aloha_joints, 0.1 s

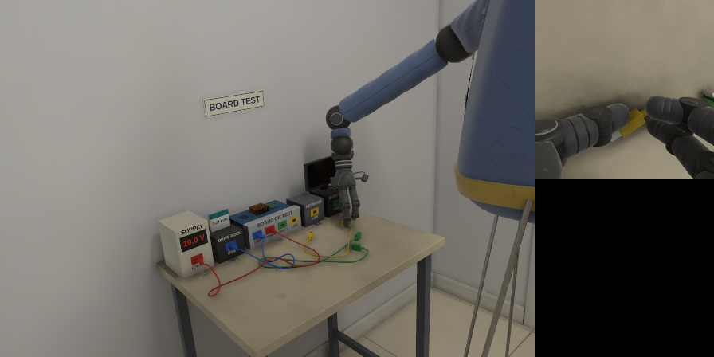R joints 66 59 -97 77 -65 12 -22, 660 -521 18, -19 28 -94, -61 72 34, 15, tips 0 -7 171, 15 27 160, -15 34 181. Torso joints 914. Base. Camera 53 648 585, 60 -74 -29, -79 -60 -10
[1.149, 1.023, -1.699, 1.350, -1.142, 0.217, -0.389, 0.10, 0.000, -0.007, 0.171, 0.015, 0.027, 0.160, -0.015, 0.034, 0.181, 0.914, 0.000, 0.000, 0.000]

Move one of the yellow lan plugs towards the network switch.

[1.157, 1.034, -1.691, 1.368, -1.153, 0.216, -0.374, 0.10, 0.000, -0.008, 0.171, 0.015, 0.027, 0.160, -0.015, 0.034, 0.181, 0.914, 0.000, 0.000, 0.000]
